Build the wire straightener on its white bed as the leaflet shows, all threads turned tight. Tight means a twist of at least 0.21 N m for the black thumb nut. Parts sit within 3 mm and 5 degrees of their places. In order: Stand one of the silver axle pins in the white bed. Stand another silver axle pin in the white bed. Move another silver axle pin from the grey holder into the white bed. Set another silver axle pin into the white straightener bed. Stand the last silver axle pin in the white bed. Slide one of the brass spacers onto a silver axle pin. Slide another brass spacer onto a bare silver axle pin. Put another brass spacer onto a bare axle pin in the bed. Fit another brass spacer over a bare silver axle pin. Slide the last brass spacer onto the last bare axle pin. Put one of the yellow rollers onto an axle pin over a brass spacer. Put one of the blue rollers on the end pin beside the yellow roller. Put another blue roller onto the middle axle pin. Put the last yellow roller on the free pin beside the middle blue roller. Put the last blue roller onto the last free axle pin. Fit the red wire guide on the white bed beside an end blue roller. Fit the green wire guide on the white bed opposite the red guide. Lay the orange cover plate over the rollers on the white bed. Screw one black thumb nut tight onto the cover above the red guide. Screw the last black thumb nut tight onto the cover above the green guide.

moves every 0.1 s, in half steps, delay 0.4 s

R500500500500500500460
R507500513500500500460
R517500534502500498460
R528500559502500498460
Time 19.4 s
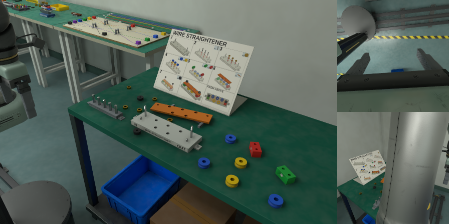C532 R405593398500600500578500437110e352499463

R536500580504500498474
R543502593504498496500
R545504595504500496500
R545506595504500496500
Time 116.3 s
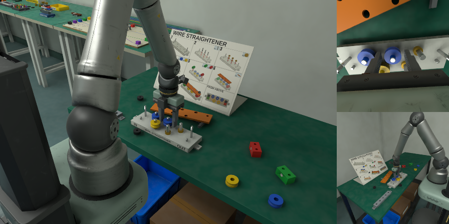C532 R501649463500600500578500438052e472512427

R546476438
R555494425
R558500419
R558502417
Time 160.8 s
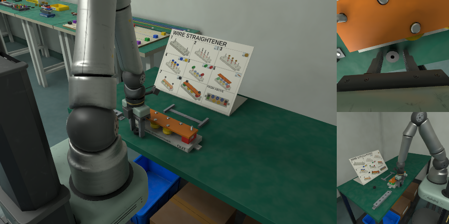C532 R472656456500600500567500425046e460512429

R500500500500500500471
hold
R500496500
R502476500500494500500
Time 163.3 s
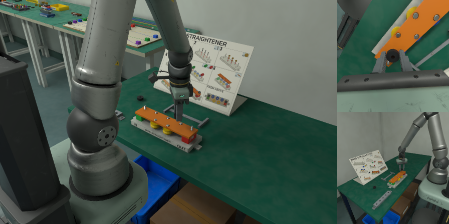C532 R512632447500600500469500595029e482502401

R516514497502472500500e549514474
R504504500502490500500e517504488
hold
hold
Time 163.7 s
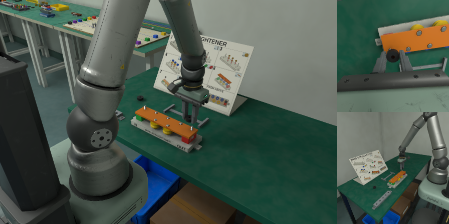C532 R520634445500600499423500564029e490504398

R502504498
R502510498e512506499
R500516500e518508500
R500518500e520510502
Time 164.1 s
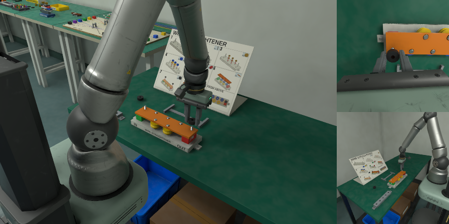C532 R522636444500600500416500554029e496506395

R500518500e520510504
R500520500e518510504
Re510506503
hold
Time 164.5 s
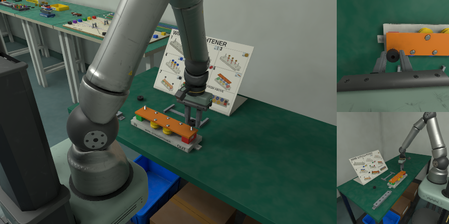C532 R523638444500600500416500554029e498507395

hold
hold
R502502500500546500500e502502500
R502502500500592500500
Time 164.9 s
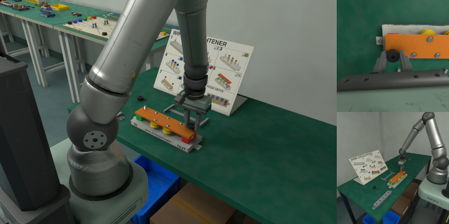C532 R522641444500600500416500554029e502509396

R502502500500608500500
R502502500500610500500
R502502500500610500500
R502502500500610500500
R502502500498610500500
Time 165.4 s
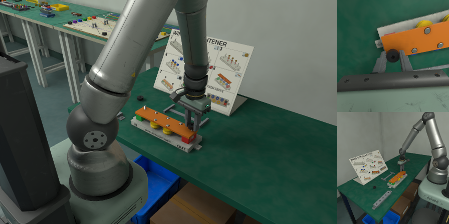C532 R522641444500600500438500579029e501509396

R502502500498610500500
R502502500500612500500
R502502500500610500500
R502502500498610500500
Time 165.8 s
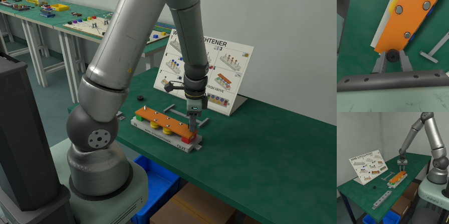C532 R522641444500600500517500599029e496507401

R502502500498610500500
R502502500500610500500
R502502500500610500500
R502502500500610500500
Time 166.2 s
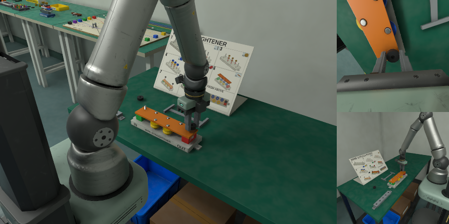C532 R522641444500600500590500545029e490507407

R502502500500610500500
R502502500500610500500
R502502500500610500500
R502502500500610500500
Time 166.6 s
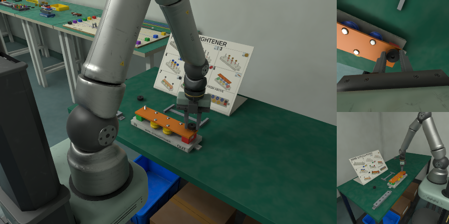C532 R522641444500600500596500473029e487507410

R502502500500610500500
R502502500500610500500
R502502500500610500500e471510531
R502502500500610500500
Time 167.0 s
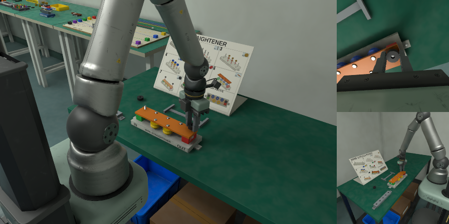C532 R522641444500600500545500411029e482507414

R502502500500612500500
R502502500500612500500
R502502500498610500500
R502502500500610500500
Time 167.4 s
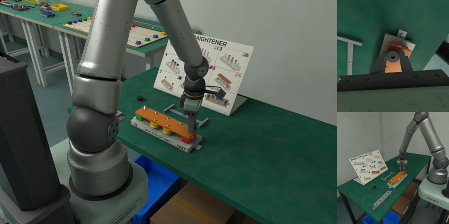C532 R522641444500600500464500407029e477508420

R502502500500610500500
R502502500500610500500
R502502500500610500500
R502502500498610500500e464528543
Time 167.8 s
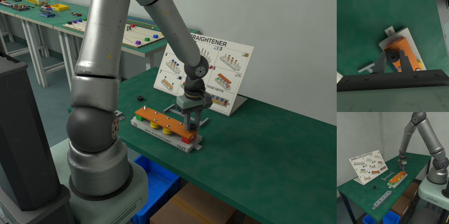C532 R522641444500600500406500465029e471511426

R502502500500602500500e460534547
R502502500500564500500
hold
hold
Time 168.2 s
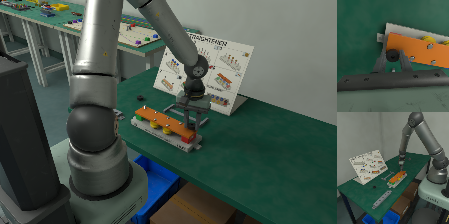C532 R522641444500600500411500546029e464514433

hold
R502502500500502500510
R502502500500502500509
hold
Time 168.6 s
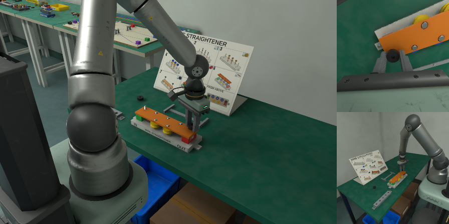C532 R522641444500600500443500582029e459519439

hold
R500500500500474500500
R500500500500430500500
R500500500500402500500
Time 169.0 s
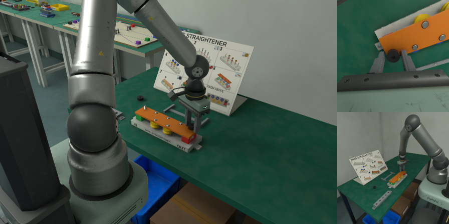C532 R523642444500600500444500583038e459519439

R500498500500392500500
R500498502500392500500
R500500500500392500500
R500500500500392500500
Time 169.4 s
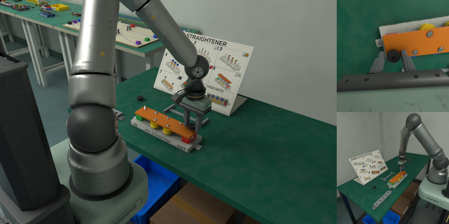C532 R523642444500600500418500558038e461517437

R500500500500392500500
R500500500500392500500
R500500500500392502500
R500498500500392502500
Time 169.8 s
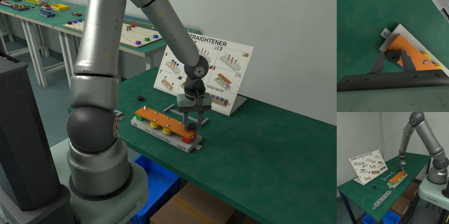C532 R523642444500600500405500468038e469512427

R500500500500392500500
R498500500500392500500
R500500500500394502500
R500500500500392502500
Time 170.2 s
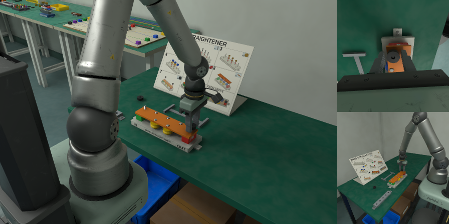C532 R523641444500600500460500408038e476509421

R500500500500392500500
R500500500500392500500
R500500500500392500500
R500500500500392500500
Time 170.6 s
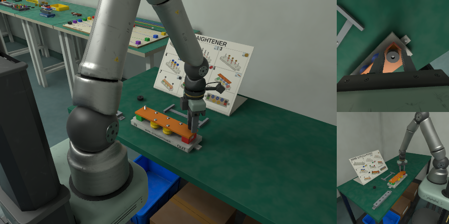C532 R523642444500600500541500409038e481508416

R500500500500394500500
R500500500500392500500
R500498500500392500500
R500500500500392502500e515500485
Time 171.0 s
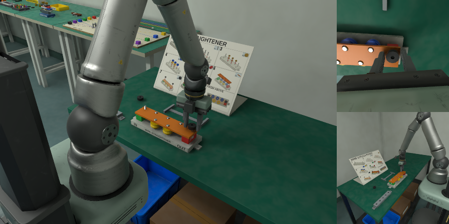C532 R522641444500600500595500470038e486507411

R500500500500392502500
R500500500500392500500
R500500498500394500500
R498500500500394500500
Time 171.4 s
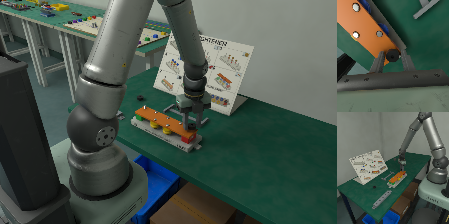C532 R523641444500600500586500550038e490507407

R500500500500392500500
R500500500500392500500
R500500500500392500500
R500500500500392500500
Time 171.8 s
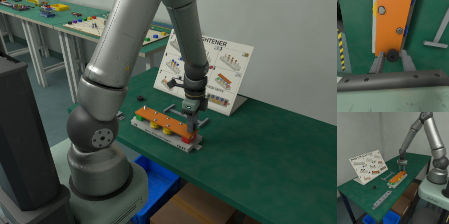C532 R522641444500600500531500595038e493507404

R500500500500392502500
R500500500500418502500e533510471
R500500500502462500500
R500500500
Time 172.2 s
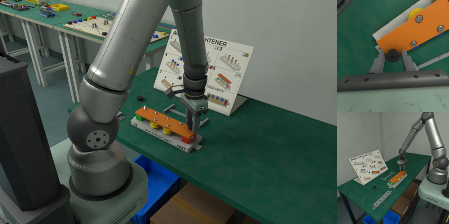C532 R522641444501600499450501587038e498508399

R500500500500500500500
hold
R500500500500502500462
hold
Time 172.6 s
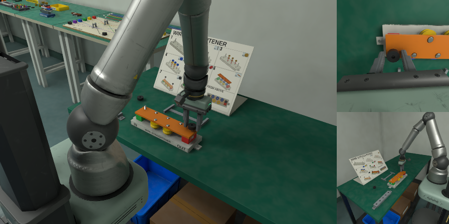C532 R522641444500600500415500553038e504510394

R500500500500500500500
hold
R500500500500524500500
R500500500500570500500
R500500500500600500500
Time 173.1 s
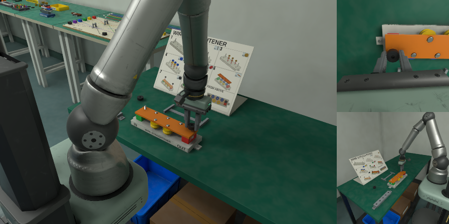C532 R522641444500600500416500554027e504510394

R500500500500606500500
R500500500500608500500
R500500500500608500500
R500500500500608500500
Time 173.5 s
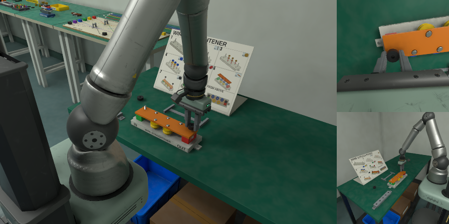C532 R522641444500600500432500573027e502509395

R500500500500608500500
R500500500500608500500
R500500500500608500500
R500500500500608500500
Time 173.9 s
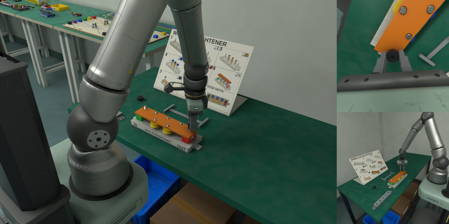C532 R522641444500600500518500598027e495507401

R500500500500608500500
R500500500500608500500
R500500500500608500500
R500500500500608500500
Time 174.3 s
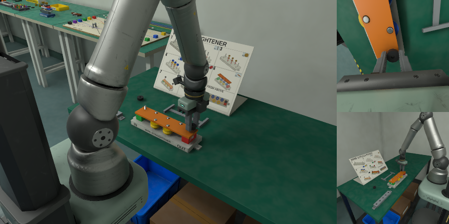C532 R522641444500600500585500553027e491507406

R500500500500608500500
R500500500500608500500
R500500500500608500500
R500500500500608500500
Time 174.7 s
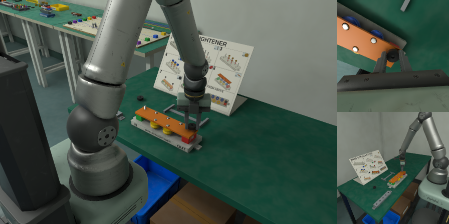C532 R522641444500600500596500472027e486507410

R500500500500608500500
R500500500500608500500
R500500500500608500500
R500500500500608500500e473508528
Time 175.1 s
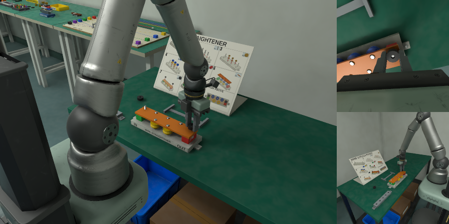C532 R522641444500600500544500410027e482507415

R500500500500608500500
R500500500500608500500
R500500500500608500500
R500500500500608500500
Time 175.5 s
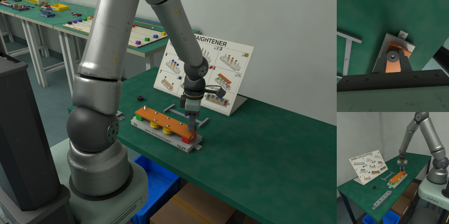C532 R522641444500600500463500407027e476509420

R500500500500608500500
R500500500500608500500
R500500500500608500500
R500500500500608500500
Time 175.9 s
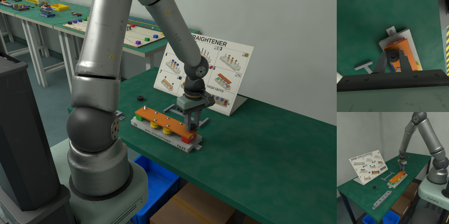C532 R522641444500600500410500456027e472510424

R500500500500608500500
R500500500500582500500
R500500500500538500500
hold
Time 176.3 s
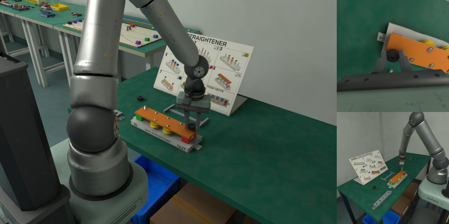C532 R522642444500600500412500547027e464515433

hold
R500500500500500500511
hold
hold
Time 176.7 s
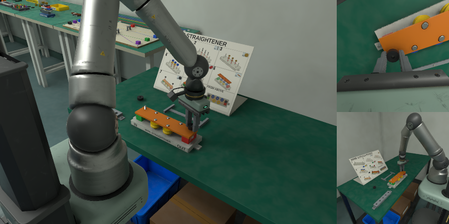C532 R522642444500600500444500583027e461517436

hold
R500500500500492500500
R500500500500454500500
R500500500500412500500
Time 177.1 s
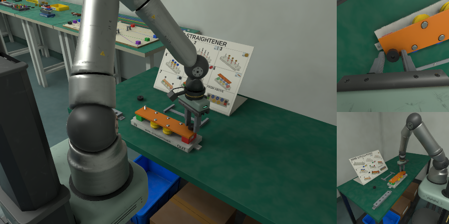C532 R522642444500600500444500583038e461517436

R502500498500394500500
R500500500500392500500
R500500500500392500500
R500498500500392500500
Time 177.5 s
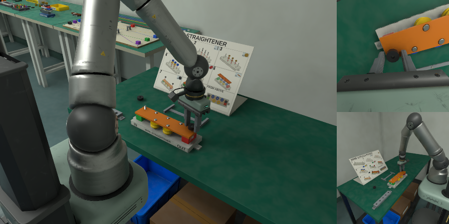C532 R522642444500600500431500573038e462516435

R500500500500392500500
R500500500500392500500
R500500500500392500500
R500500500500392502500
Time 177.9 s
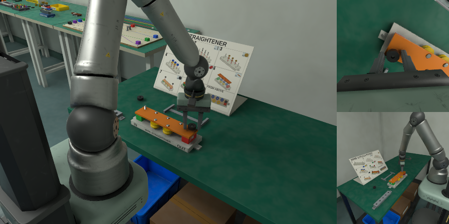C532 R522642444500600500401500488038e471511426

R500500500500392502500
R500500500500392500500
R500500500500394500500
R500500500500394500500
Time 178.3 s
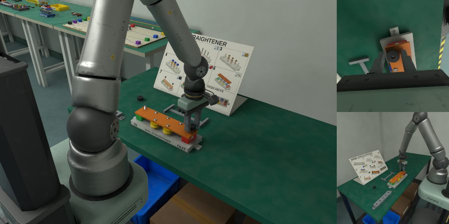C532 R522642444501600500434500425038e475509421

R500500500500392500500
R500500500500392500500
R500500500500392502500e517498486
R500500500500392502500
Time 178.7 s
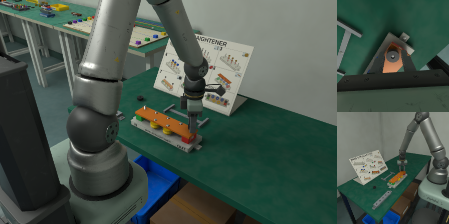C532 R522642444500600500511500401038e481508416

R500500500500392500500
R500500500500392500500
R498500500500392500500
R500500500500392500500
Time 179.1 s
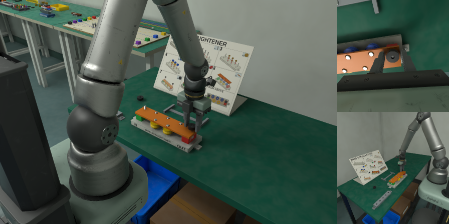C532 R523642444500600500581500441038e485507412

R500500498500392500500
R500500500500392500500
R500500500500392500500
R500500500500394500500
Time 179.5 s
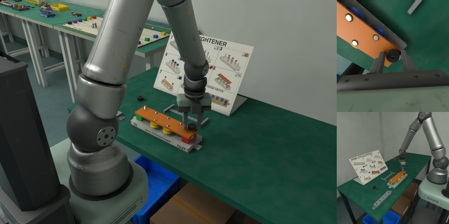C532 R522642444500600500598500521038e490507408

R500500500500392500500
R500500500500392500500
R500500500500392502500
R500500500500392502500
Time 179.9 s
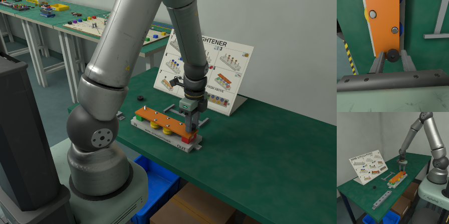C532 R522642444500600500541500591038e496508402

R502500500502392500500
R500500500500400500500
R500500500500440500500
R500500502500480500500
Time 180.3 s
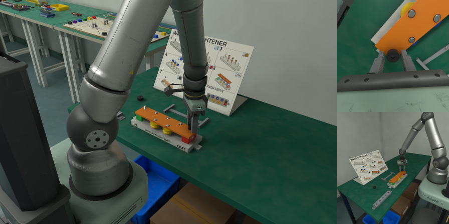C532 R522642444500600499469500595038e500509398

hold
hold
R500500498500502500462
hold
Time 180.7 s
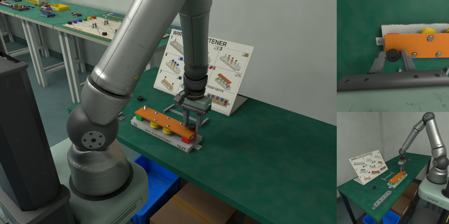C532 R523641444500600500416500555038e505510393

R500500500
hold
R500500500500508500500
R500500500500546500500
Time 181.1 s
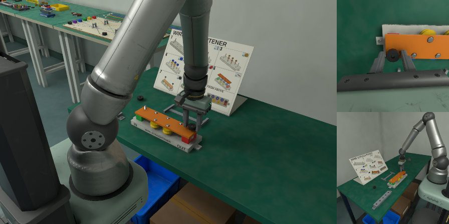C532 R522641444500600500416500554034e505510393

R500500500500586500500
R500500500500604500500
R500500500500608500500
R500500500500608500500
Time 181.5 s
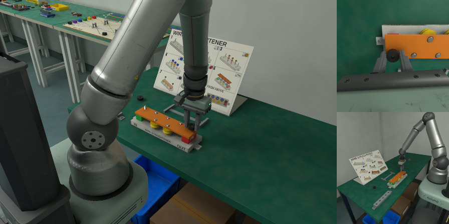C532 R522641444500600500417500556029e505510393

R500500500500608500500
R500500500500608498500
R500500500500608498500
R500500500500608500500
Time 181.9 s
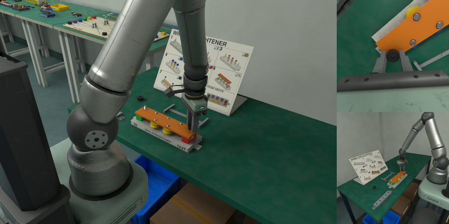C532 R522642444500600500477500597029e500508398

R500500500500608500500
R500500500500608500500
R500500500500608500500
R500500500500608500500
